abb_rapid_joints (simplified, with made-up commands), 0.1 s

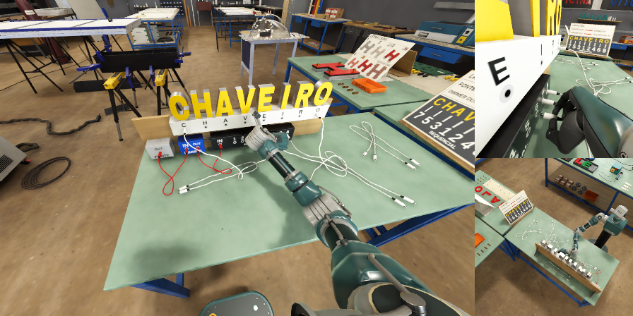R joints 41 26 -33 84 -15 -99 116, 670 -316 47, 54 -17 -82, -7 -99 15, 1, tips 17 35 106, 18 56 108, 7 45 65, -10 42 57, -22 41 52. Torso joints 644. Base. Head -11 46. Camera 133 -20 547, 68 -14 -72, -20 -98 0
MoveAbsJ [41.0,26.5,-32.5,84.3,-14.8,-99.0,116.2], v10, fine, tool0;
g_MoveTo 0.7;
Set_thumb [17.5,34.6,106.1];
Set_index [18.5,56.0,108.3];
Set_middle [6.6,44.6,64.6];
Set_ring [-9.7,42.0,57.4];
Set_little [-21.6,40.7,52.1];
Set_torso [644.5];
Set_base [0.0,0.0,0.0];
Set_head [-11.5,45.8];

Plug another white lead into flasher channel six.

MoveAbsJ [41.7,26.0,-32.6,83.1,-14.9,-98.5,116.2], v50, fine, tool0;
g_MoveTo 0.0;
Set_thumb [18.2,37.6,105.2];
Set_index [19.5,51.3,105.9];
Set_middle [6.6,44.6,64.7];
Set_ring [-9.8,42.0,57.2];
Set_little [-21.3,41.2,51.9];
Set_base [0.0,0.2,0.0];
Set_head [-11.4,45.8];
